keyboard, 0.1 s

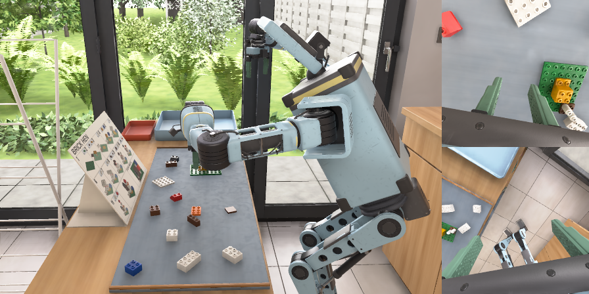R 170 335 1807, 0 100 0, 70 0 71, 110. L -93 594 1353, 1 100 1, 5 -1 100, 43. Base. Camera 1446, 0 36 93, 100 0 0

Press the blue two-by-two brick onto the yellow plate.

L> a6 r2 s23 e2
